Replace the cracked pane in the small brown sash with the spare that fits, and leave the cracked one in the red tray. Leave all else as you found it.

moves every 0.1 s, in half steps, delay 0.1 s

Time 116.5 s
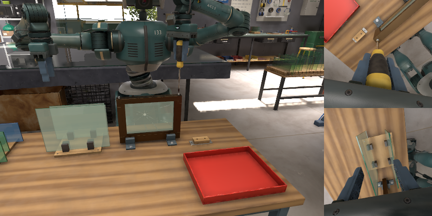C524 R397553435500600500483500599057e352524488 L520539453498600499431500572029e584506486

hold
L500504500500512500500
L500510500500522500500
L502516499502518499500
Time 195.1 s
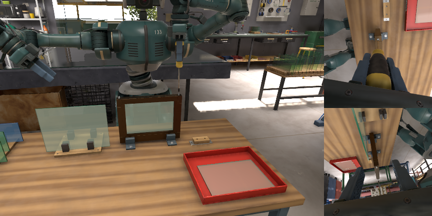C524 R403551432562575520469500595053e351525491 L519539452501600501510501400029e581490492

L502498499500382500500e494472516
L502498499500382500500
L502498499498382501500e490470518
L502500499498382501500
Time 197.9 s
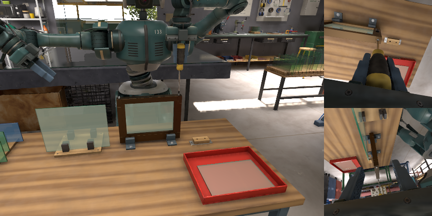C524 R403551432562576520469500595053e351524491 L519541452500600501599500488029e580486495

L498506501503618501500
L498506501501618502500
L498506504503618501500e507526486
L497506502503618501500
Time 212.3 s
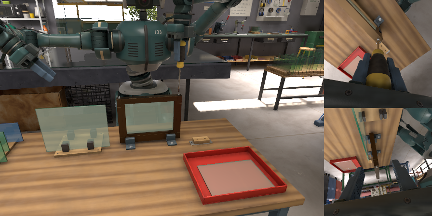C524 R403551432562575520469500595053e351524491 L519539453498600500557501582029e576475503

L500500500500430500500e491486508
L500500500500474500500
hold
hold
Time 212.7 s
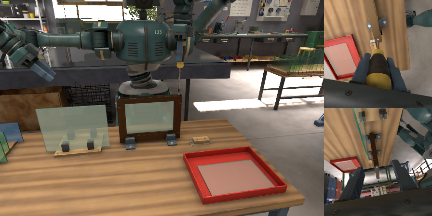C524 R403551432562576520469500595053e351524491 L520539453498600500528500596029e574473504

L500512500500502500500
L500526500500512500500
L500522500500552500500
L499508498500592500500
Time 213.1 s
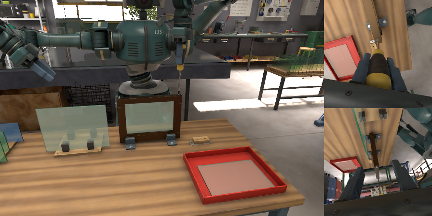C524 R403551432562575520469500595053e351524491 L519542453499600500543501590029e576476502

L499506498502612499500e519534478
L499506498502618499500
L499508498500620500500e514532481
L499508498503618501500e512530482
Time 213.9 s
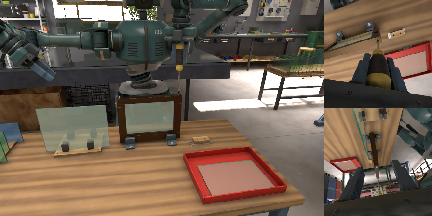C524 R403551432562576520469500595053e351524491 L519542453501600501589500455029e580486495

L498508501503618501500e508530483
L498508501503620501500e506530484
L498510501503620501500e507530486
L499510503503618501500e508530487
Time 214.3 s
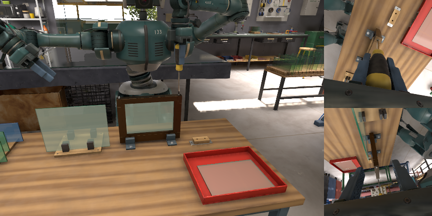C524 R403552432562575520469500595053e351524491 L519542453501600500524500403029e581492492

L499510503503618501500e508530487
L499510503503618501500e510530489
L499510503503618501500e508528490
L501510502503620501500e505528490
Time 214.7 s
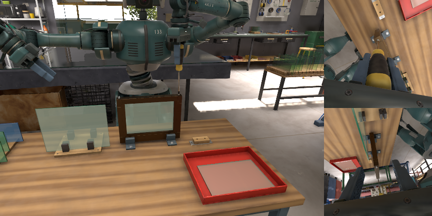C524 R403551432562575520469500595053e351524491 L519542453502600499443500418029e583497489

L501510502503620501500e508532490
L501510502503614501500e506528491
L501510502503594501500e506522494
L500510500503572501500
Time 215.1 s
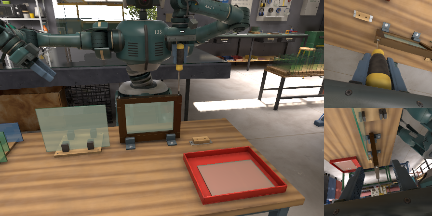C524 R403551432562576520469500595053e351524491 L519542453501600498401501486029e584502487

L500510500503560501500
L500510500503554501500
L500510500503536501500
hold
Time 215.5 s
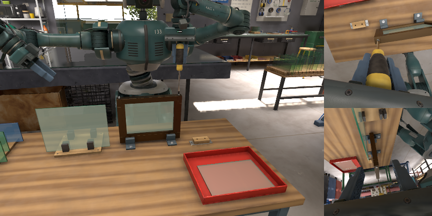C524 R403551432562575520469500595053e351524491 L519542453500600498404501527029e584505486

hold
L498508501501500502500
L498504501501496502500
L498496501501496502500
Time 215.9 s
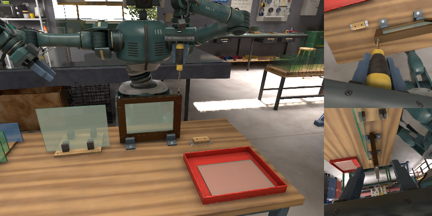C524 R403551432562575520469500595053e351524491 L519542453500600498404501527029e584505486

L498488501501496502500
L499484503501490502500
L498484501500480500500
L494484499500460500500e492480503
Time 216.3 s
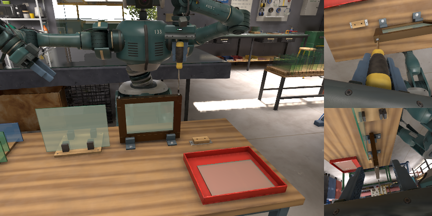C524 R403551432562575520469500595053e351524491 L519540453500600498402500521029e584504486

L485482495501440502500e485470503
L468486495499418503500e473468496
L452492493498402501500e461466487
L443496489500394500500e453466483
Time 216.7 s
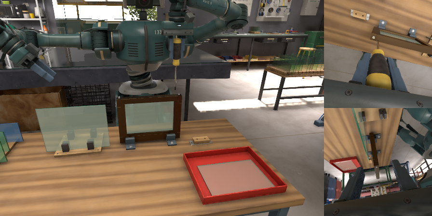C524 R403551432562576520469500595053e351525491 L514537453500600499404499472029e580499486

L442498488499392503500e450466485
L442498488499390503500e450466489
L443496489499388503500e447464492
L441496490498388501500e445466493
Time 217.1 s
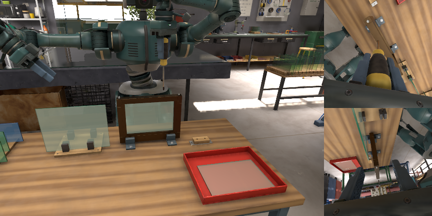C524 R403551432562576520469500595053e351524491 L502536450500600499453499412029e570492483

L441498490498390501500e443466496
L442498488499390503500e441468498
L442498488499390503500e441470500
L440498489499390503500e437470503
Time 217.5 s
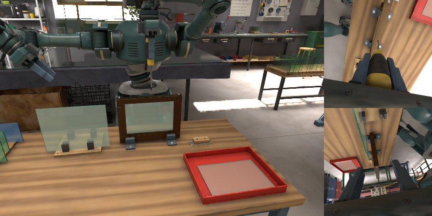C524 R403551432562576520469500595053e351524491 L488536447500600500541500409029e554483482

L441496490499388503500e435472506
L443496489499388503500e433476507
L443498489499390503500e432480509
L440498489499390503500e430482510
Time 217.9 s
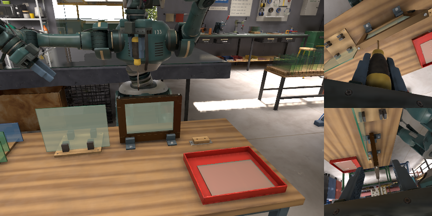C524 R403551432562576520469500595053e351524491 L477535445499600500591501458029e544479483

L441496490501390502500
L443496489501392502500e440506496
L447498489499396503500e452522486
L457504492499410503500e465526482
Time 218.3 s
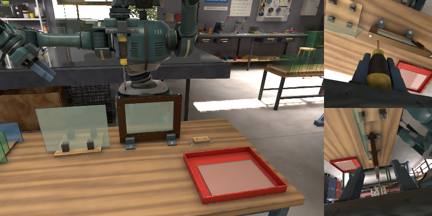C524 R403551432562576520469500595053e351524491 L463534443499600500590501544029e527478483

L468506495501428502500e474518489
L483508496500450500500e486514490
L494508499500470500500e501512490
L500506500500486500500e505510492
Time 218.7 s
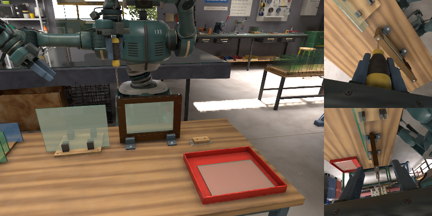C524 R403551432562575520469500595053e351524491 L459536442499600500566501575029e524482481

hold
hold
L500500500500500500500
hold
L500500500500508500500
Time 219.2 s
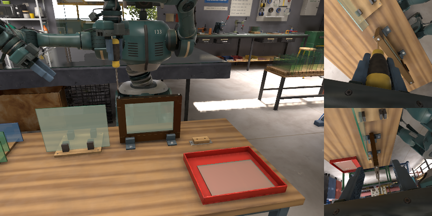C524 R403551432562575520469500595053e351524491 L459536442499600500564501577029e524483480

L500502500500518500500
L500506500500536500500
L500508500500552500500
L500508500502560499500e503514491
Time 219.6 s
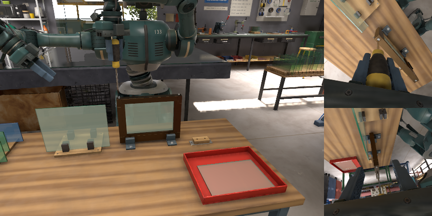C524 R403551432562575520469500595053e351524491 L459537442499600500574501567029e524484479

L503508501502556499500e503510493
L500508500502542499500
L500504500500528500500
L500504500500514500500
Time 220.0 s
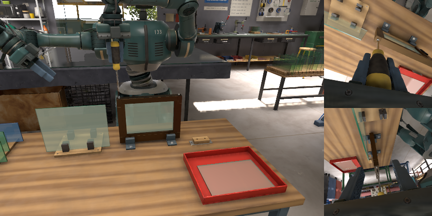C524 R403551432562575520469500595053e351524491 L459539442499600501595500532029e525487477

L500508500
L500514500
L500516500
hold
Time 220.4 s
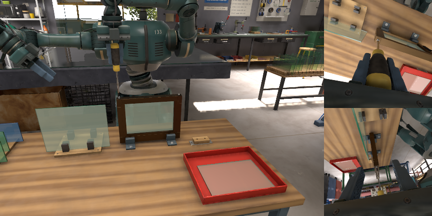C524 R403551432562575520469500595053e351524491 L459541442499600501596501528029e526488477

hold
hold
L499506498500548500500
L497506499502596499500e500520488
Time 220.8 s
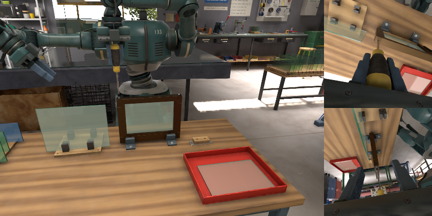C524 R403551432562576520469500595053e351524491 L459541442499600501599501516029e526489476

L497506499502616499500
L497506499502618499500e500522488
L498506501502618499500
L498506501502620499500e501520490
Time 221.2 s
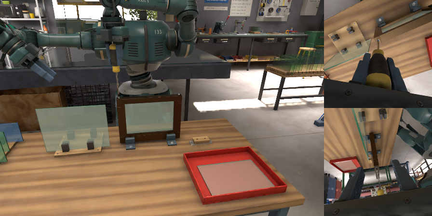C524 R403551432562576520469500595053e351524491 L459541442500600501584500445029e525492474

L498506501502620499500
L498506501502618499500
L498506501502618499500e502518492
L499506503502620499500
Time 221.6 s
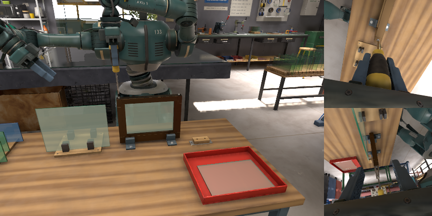C524 R403551432562576520469500595053e351524491 L458541442501600500502500400029e525497472

L499506503502618499500
L501506502502618499500e505516492
L501508502502620499500
L501508502502620499500e507516493
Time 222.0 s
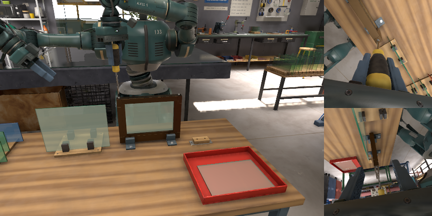C524 R403551432562576520469500595053e351524491 L458541442501600499433500426029e526499471

L500508500502618499500e505516492
L500508500503618498500e503518493
L500508500502618499500e505518492
L501506502502612499500e508508497
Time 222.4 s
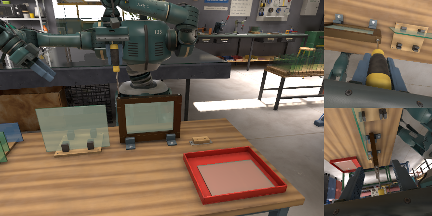C524 R403551432562576520469500595053e351524491 L459541443500600498401501512029e527502469

L502498499503572501500e504492502
L500490500503520501500
L500484500501462502500e498480508
L498484501498418501500e495476510
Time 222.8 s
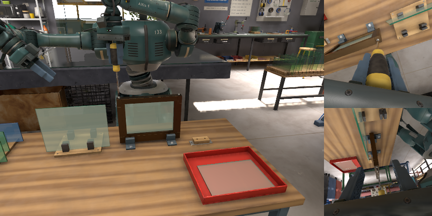C524 R403552432562575520469500595053e351524491 L459540443499600499408500538029e527501470

L500490500498398501500e494478509
L499498498500394500500e495484508
L499500498500394500500
L499500498500394500500
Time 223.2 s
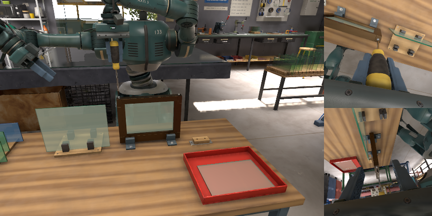C524 R403551432562575520469500595053e351524491 L459538442501600499410500457029e526496472

L498500501498392501500e497484509
L500500500498392501500
L500498500498394501500e497480509
L499498498501394502500
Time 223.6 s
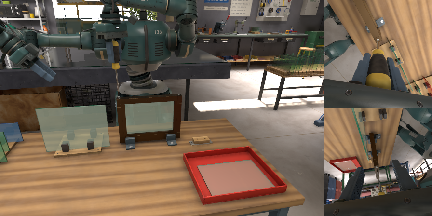C524 R403551432562575520469500595053e351525491 L459538442501600499457500410029e525494473

L499498498500392500500e493482512
L501500497500394500500
L502498499498394501500
L502500499498394501500
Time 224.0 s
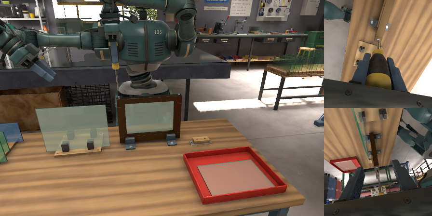C524 R403551432562575520469500595053e351524491 L458538442501600501533501406029e524491475

L502500499498394501500
L500500500499400503500e499484510
L502498499501436502500
L502498499500476500500
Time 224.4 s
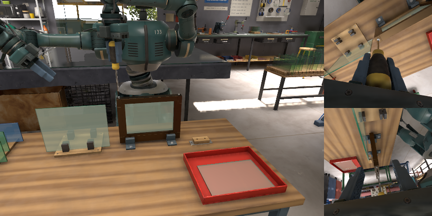C524 R403552432562575520469500595053e351524491 L459538442500600501588501452029e524488477

hold
hold
L500514500500496500500
L500526500500500500500
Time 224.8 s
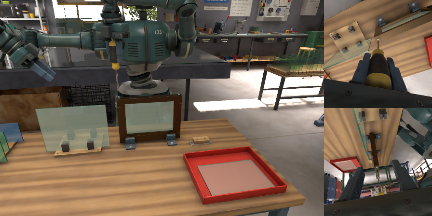C524 R403551432562575520469500595053e351525491 L459538442500600501590501456029e524487477

L500522500502540499500
L498508501502582499500e501516490
L498506501502604499500e501516490
L498506501502608499500
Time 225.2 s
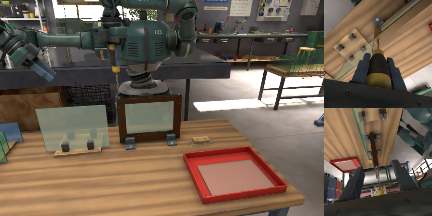C524 R403551432562576520469500595053e351524491 L459541442501600501568500426029e525490475

L498506501502610499500
L498508501502610499500e502520489
L498508501502610499500e502516492
L499508503502610499500e505516492
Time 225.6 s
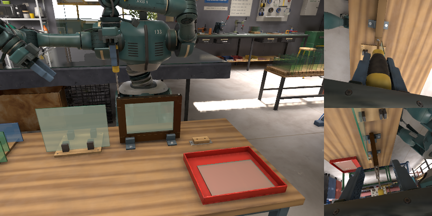C524 R403551432562576520469500595053e351524491 L458541442501600500495500400029e525494473

L499508503502610499500e506518491
L501508502502610499500e508518490
L501508502502610499500e508520490
L500508500502610499500e506520491
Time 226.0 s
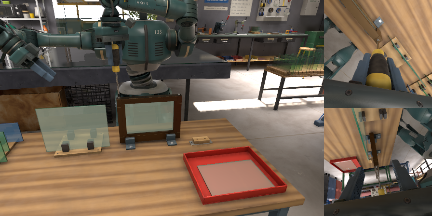C524 R403551432562576520469500595053e351524491 L458541443501600498420500441029e526497471

L500508500502610499500e505518492
L500508500502608499500e506520491
L500508500502608499500e507518493
L502506499503602501500e507516493
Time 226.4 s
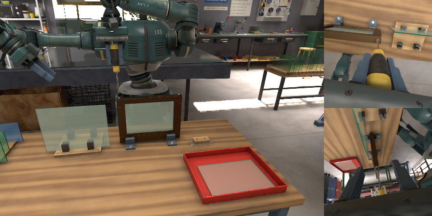C524 R403551432562576520469500595053e351524491 L459541443500600498400501505029e527500470

L500498500503566501500
L500490500501520502500
L498484501500458500500
L498484501500410500500
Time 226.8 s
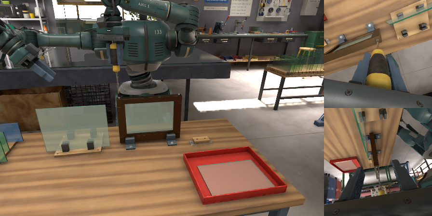C524 R403552432562575520469500595053e351524491 L459540442499600498407500538029e527501470

L497492499500388500500e492480510
L499498498498384501500e497478509
L499498498498382501500
L500500500498382501500e495484508
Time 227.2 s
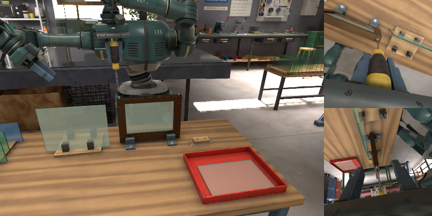C524 R403551432562575520469500595053e351524491 L458538442501600499409500459029e526497471

L499500498500384500500
L499500498500384500500e494484509
L500498500498384501500
L502498499498382501500e499482510
